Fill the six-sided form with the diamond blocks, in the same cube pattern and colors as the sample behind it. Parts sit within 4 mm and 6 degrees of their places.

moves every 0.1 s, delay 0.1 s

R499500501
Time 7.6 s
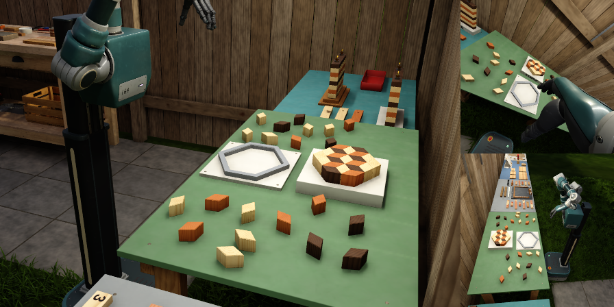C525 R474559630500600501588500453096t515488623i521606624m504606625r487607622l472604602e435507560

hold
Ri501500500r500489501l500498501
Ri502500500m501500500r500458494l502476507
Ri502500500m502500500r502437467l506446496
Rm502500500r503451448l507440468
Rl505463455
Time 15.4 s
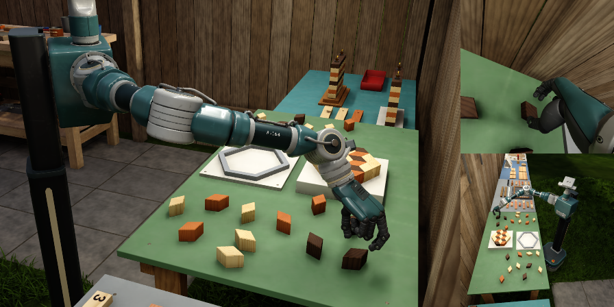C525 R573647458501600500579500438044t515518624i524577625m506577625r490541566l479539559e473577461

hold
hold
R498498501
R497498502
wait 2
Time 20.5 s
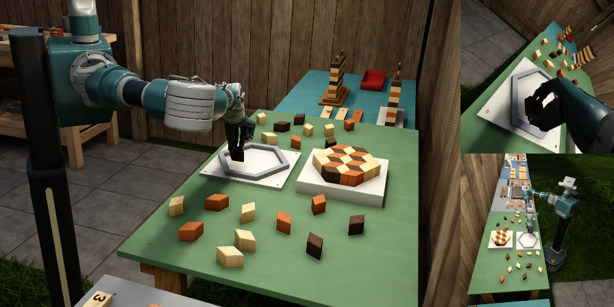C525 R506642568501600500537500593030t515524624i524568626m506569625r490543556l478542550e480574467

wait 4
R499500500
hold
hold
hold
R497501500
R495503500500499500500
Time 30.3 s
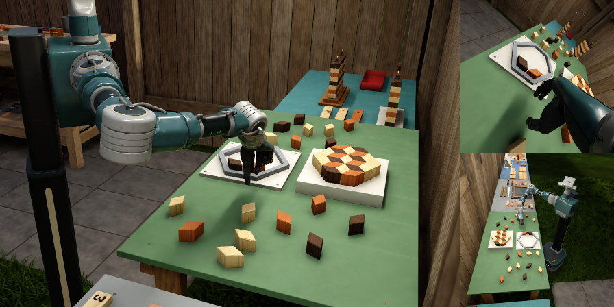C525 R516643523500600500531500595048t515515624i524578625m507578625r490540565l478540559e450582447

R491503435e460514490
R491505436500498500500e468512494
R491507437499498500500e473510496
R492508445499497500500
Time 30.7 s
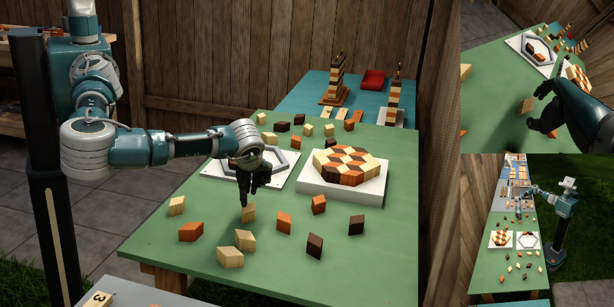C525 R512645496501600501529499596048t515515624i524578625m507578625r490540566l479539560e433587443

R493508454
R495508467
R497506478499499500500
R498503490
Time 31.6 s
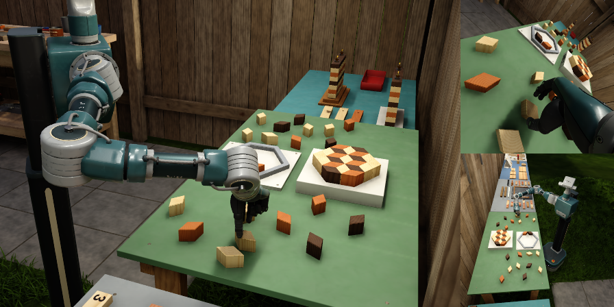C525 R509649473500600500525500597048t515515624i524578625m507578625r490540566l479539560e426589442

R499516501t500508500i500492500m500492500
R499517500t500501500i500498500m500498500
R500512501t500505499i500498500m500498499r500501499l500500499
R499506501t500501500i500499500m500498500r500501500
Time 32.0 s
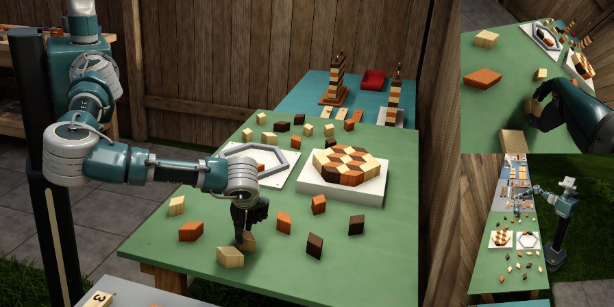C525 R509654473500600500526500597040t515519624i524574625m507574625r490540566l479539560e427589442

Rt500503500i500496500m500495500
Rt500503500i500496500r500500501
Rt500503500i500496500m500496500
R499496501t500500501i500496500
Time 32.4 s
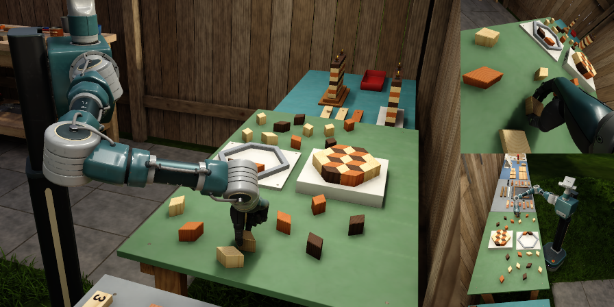C525 R509656473500600500526500597033t515522624i524570625m507570625r490540566l479539559e427589442

R499491501t500503500i500499500m500499500r500500499
R499483501t501508499i500499500m499498499r500500497l500501498
R500476502500501500500t501512497i500498499m499496498l501500497e497503500
R503472511500504500500i499496499r500500497l501501497e499502500
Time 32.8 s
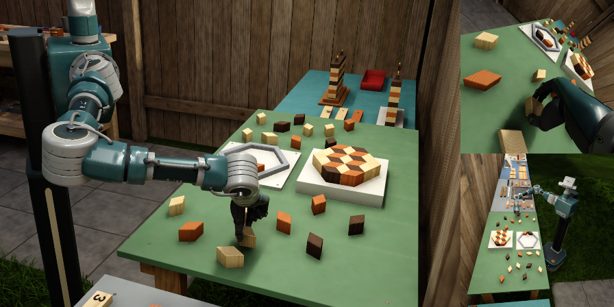C525 R509651473500600500526500596031t515523624i524570625m506569625r490540564l479539558e427589442

R507472523500508500500t500511498i499493499m500493498r500500497l501501498e502500500
R512478542500513500500r500500497l500500498e507496500
R517485557500518500500r500500497l500500498e514495501
R517490566500522500500i500495499r500500497l500500498
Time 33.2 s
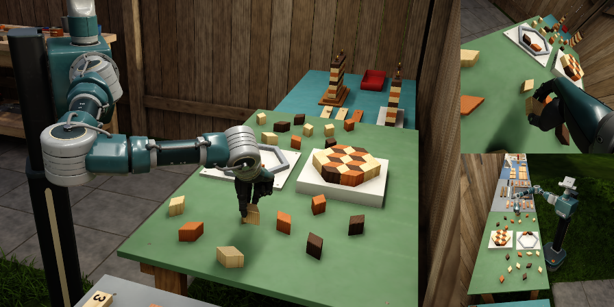C525 R513641485500600500539500592030t515523624i523569625m506568625r490540561l479540555e427589442

R515492567500523500500
R512495568500523500500r500501497l500501498
R510495569500523499500
R507495570501523499500
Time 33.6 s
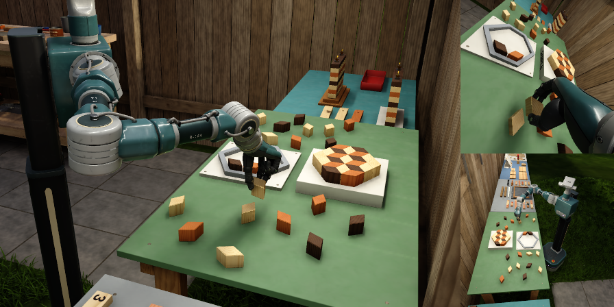C525 R520639512500600499566501575030t515523624i524569625m506568625r490541558l479541552e438585444

R504495569501523499500
R501496569501523500500r499501499l500501499
R499496569500524500500e565485539
R497500569500524500500e568484551
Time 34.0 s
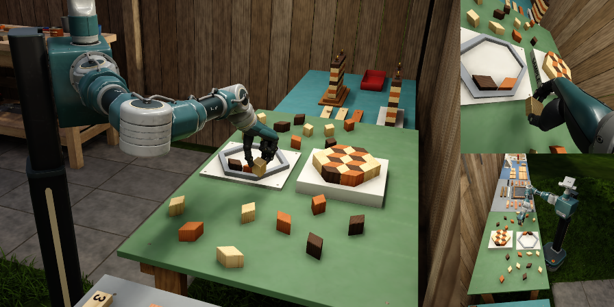C525 R522637540500600500586500552030t515523624i524569625m506568625r490542556l478542551e460580452

R495504566500523499500e564487559
R493508558501520499500e553494560
R492508547501516499500e539499552
R493508532501511500500e525502539
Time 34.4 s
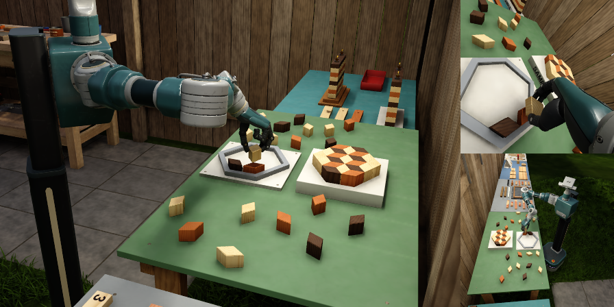C525 R520639566501600500597499524030t515523624i524569625m506568625r490542556l478542551e486575475

R495508520500507500500
R497504510
hold
hold
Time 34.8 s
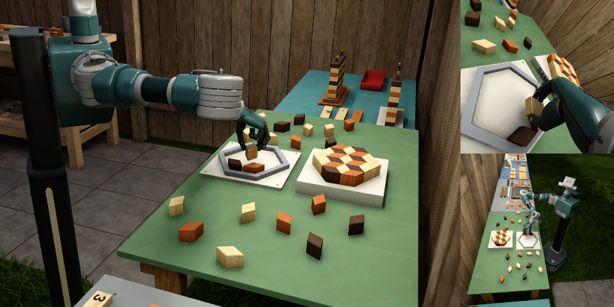C525 R519642573501600500599499516030t515523624i524569625m506568625r490542556l478542551e494575487

hold
R499507501501500501500
R499515501502500501500
R499520501
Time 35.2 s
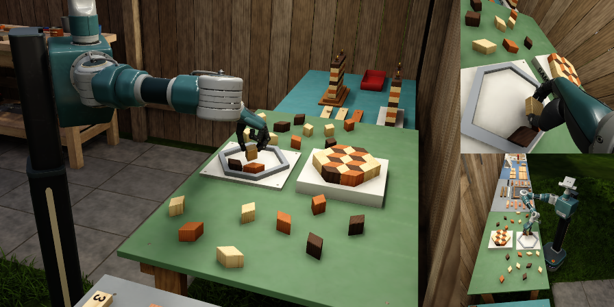C525 R519644573500600501599500516030t515523624i524569625m506568625r490542556l478542551e494576487

R499520501
R498516501t502512498m500495499r500501500
R498512500
R498506500
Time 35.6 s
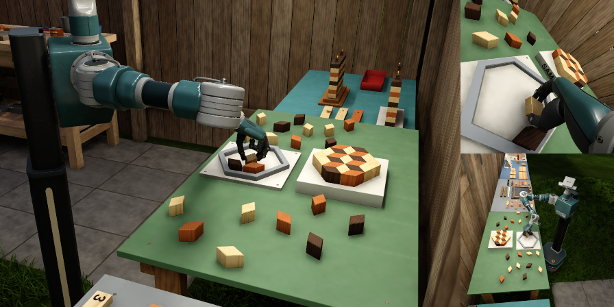C525 R519651573500600502599500516030t515524624i524569626m506568625r490542556l478542551e494580488

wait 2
R499500501t500508498i499496499m500496499
Rt500503500i500499500m500499500
R499500501500500501500t500499500i500501500m500501500
R500499501499499504500t500499500i500501500
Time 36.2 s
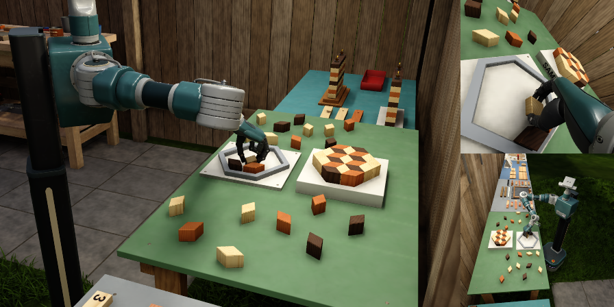C525 R519652573500600502599500516032t515523625i524570626m507569626r490543556l478542551e495581488

R500498502497496508500t500498500i500502500m500502500
R501496505496491512500t500498500i500503500m500503500
R501494510495482513500t500495500i500505500m500506500r500499501l500499501e502486505
R501494513495474513500i500505500r500499504e503488507
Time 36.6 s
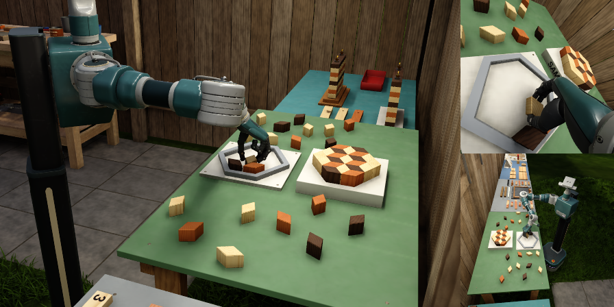C525 R519652574487599497596513524037t515521625i524573626m507572626r490543556l478542551e495580489

R498496512496474508500t500497500l501498505e503491508
R494498508498480504500r500499507l501499503
R489499497499489501500l501499505
R486499488r500499505l500499504
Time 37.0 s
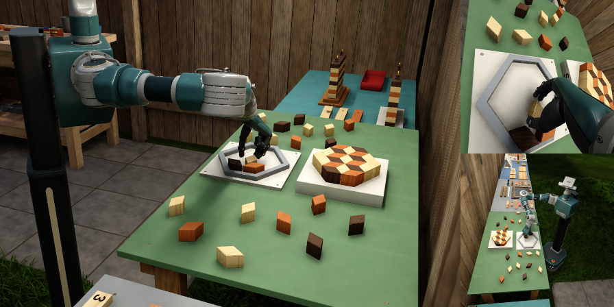C525 R518650578479597487582525552045t515517625i524577626m507576626r490541562l478540555e496576492

R486499484r500500502l500499504
R489499486r500500501
R493500492
R497500498
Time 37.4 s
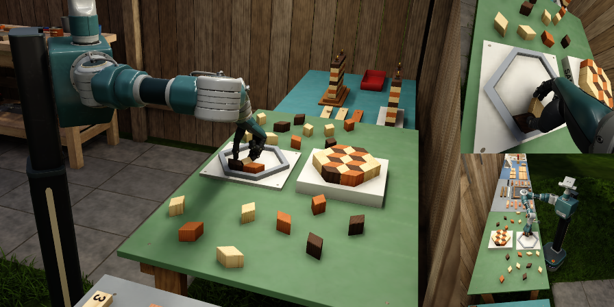C525 R513650572480597486581524553045t515517625i524577626m507576626r490540566l478539559e493576486

R501500503i500499500
R504497504
R504488504
R502480503
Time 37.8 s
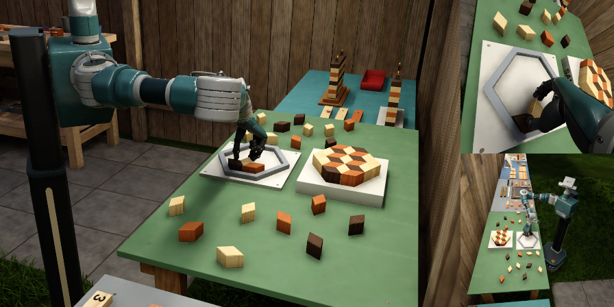C525 R514649572479597486581525553045t515517625i524576626m507576626r490540566l478539560e493576486

R500483502
hold
hold
hold
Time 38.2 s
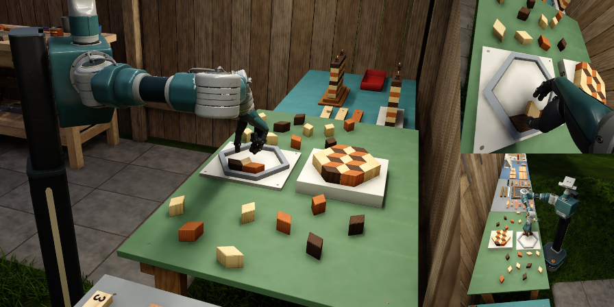C525 R515644573480597486581525553045t515517625i524576626m507576626r490540566l478539560e493574486

R501499492501502499500t500498500i500503500m500502500
R503497481502505497500
R507495467503508495500e479500467
R509493457503510494500
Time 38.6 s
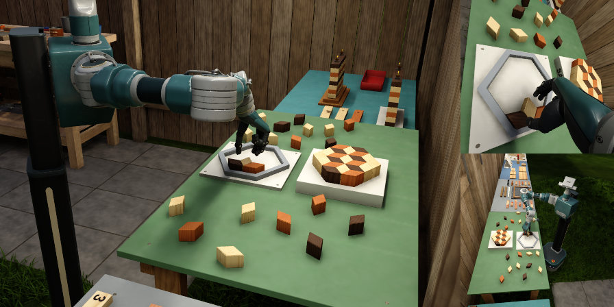C525 R516644568481598489584522549048t515515625i524579626m507578626r490540566l478539560e491574482

R512492446503513493500
R514493439503516492500
R515498435503517492500
R516503434502517493500
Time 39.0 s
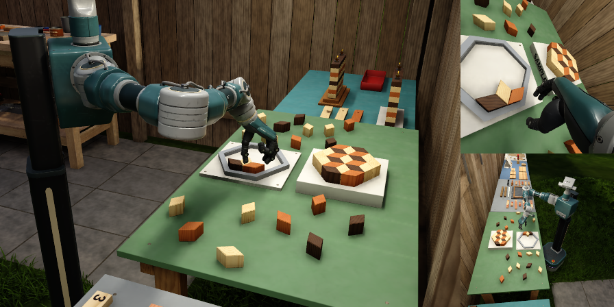C525 R522641545490599497594510533049t515515625i524579626m507578626r490540566l478539560e477576464

R516506434501517494500
R516507435500516495500
R516508435500516496500
R516508437500516496500
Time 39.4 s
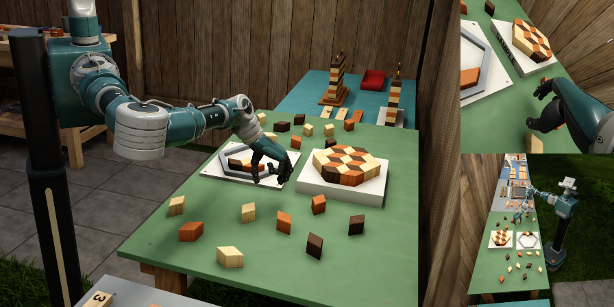C525 R529644518498600500599502510049t515515625i524579626m507578626r490540566l478539560e458581451

R514508444500515497500
R511508454499512499500
R508507467499509500500
R505506478500506499500
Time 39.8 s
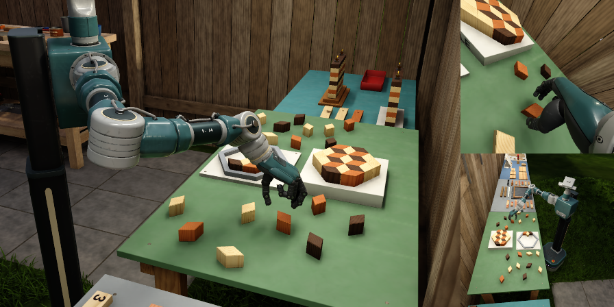C525 R535647496500600500600500491049t515515625i524579626m507578626r490540566l478539560e447583446

R502503489500503499500
R500501496
hold
hold
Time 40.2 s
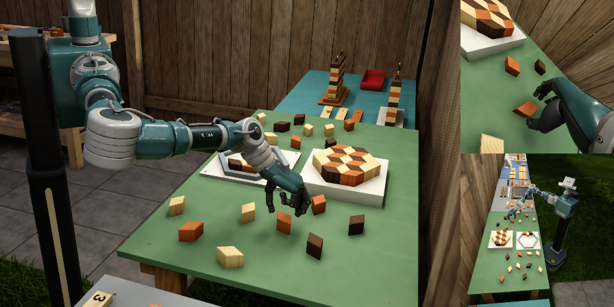C525 R536649491501600500599499487049t515515625i524579626m507578626r490540566l478539560e446583446

R499506501
R499513502
R499516501
R499513501500501500500
R498507501
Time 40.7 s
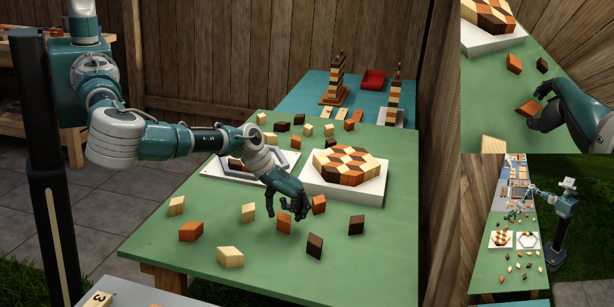C525 R536653492501600500599499487049t515515625i524579626m507578626r490540566l478539560e447583446

hold
hold
hold
R499500501t500504500i500496500m500496500
R499500501500499500500t500509500i500491500m500491500
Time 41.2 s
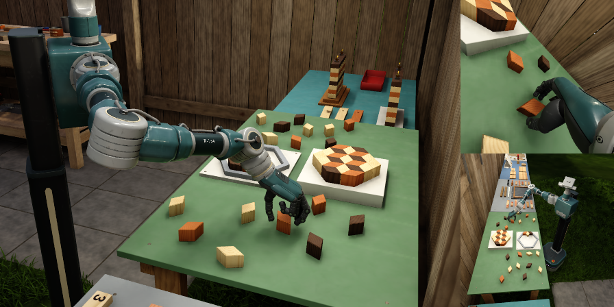C525 R536655492501600500599499486049t515515625i524579626m507578626r490540566l478539560e448583446

Rt500506500m500494500
R499500500t500505500i500494500m500494500
Rt500505500i500496500m500496500
R499499500t500504499i500497499m500497499
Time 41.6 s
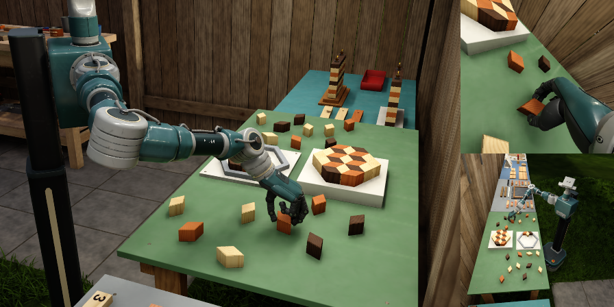C525 R536655492501600500599499487034t515522625i524570626m507571626r490540566l478539560e448583446

R499496501t500508498i499496499m499496498r500500498l501501498
R499491501t501511497i499494498m499495497r500500497
R498483501m500495498l501501497
R498476503t501512498i499493499m500494499r500500497
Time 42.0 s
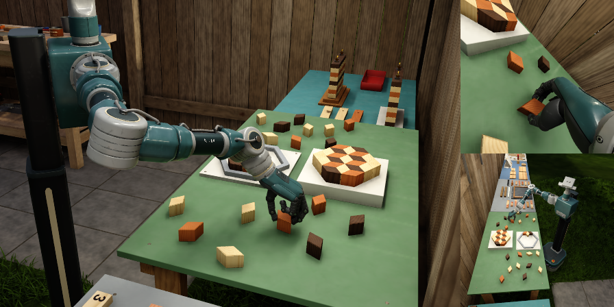C525 R536654492500600500599499487031t515523624i524569625m506569625r490541564l479539558e447583446

R496471512499495500500r500500497l500500498
R492471524499489500500l500500498
R486477543500481500500r500500497l500500498
R482484559500475500500
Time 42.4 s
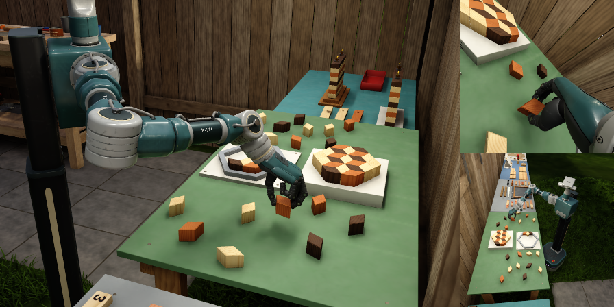C525 R535644496501600499600499494030t515523625i523568626m506568626r490540561l479540555e446582446

R480488568500471500500t500510498i500495499m500495499r500501497l500501498
R480490570500470500500t500509498m500496499l500501498
R480491569501470501500i500496499r500501498l500501498
R479492569501470501500t501508498r500501499
